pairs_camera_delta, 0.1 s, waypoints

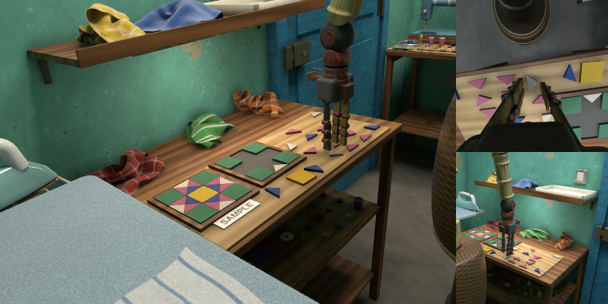R 287 -33 1078, 8 90 43, -77 33 -55, 38. Camera 1273, -9 -90 -43

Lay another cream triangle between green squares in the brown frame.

position x=+1 y=+7 z=+3 rotation rx=-0.2 ry=+0.6 rz=+0.2
